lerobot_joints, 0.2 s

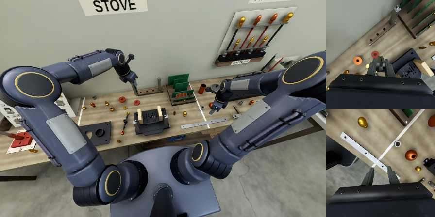R joints 31 15 -1 115 -25 42 -59, 340 -407 142, 0 0 -100, 71 -71 0, 38. L joints -5 42 18 77 -29 58 -14, 581 71 244, 19 -18 -96, -70 -72 -1, 22. Torso joints 477. Base. Camera 41 -15 757, 52 -11 -85, -20 -98 0
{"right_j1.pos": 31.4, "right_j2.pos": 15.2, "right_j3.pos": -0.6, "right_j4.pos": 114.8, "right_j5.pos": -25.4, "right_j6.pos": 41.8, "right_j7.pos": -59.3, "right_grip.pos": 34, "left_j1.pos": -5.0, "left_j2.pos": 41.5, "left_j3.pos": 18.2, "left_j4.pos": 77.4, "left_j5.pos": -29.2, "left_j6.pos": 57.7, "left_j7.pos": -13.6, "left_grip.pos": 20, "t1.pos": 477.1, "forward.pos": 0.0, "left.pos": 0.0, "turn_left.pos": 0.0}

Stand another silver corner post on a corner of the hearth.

{"right_j1.pos": 31.4, "right_j2.pos": 15.3, "right_j3.pos": -0.6, "right_j4.pos": 114.8, "right_j5.pos": -25.5, "right_j6.pos": 41.8, "right_j7.pos": -59.2, "right_grip.pos": 34, "left_j1.pos": 2.2, "left_j2.pos": 36.8, "left_j3.pos": 24.9, "left_j4.pos": 88.0, "left_j5.pos": -27.6, "left_j6.pos": 56.7, "left_j7.pos": -33.1, "left_grip.pos": 1, "t1.pos": 477.3, "forward.pos": -0.2, "left.pos": 0.1, "turn_left.pos": 0.0}
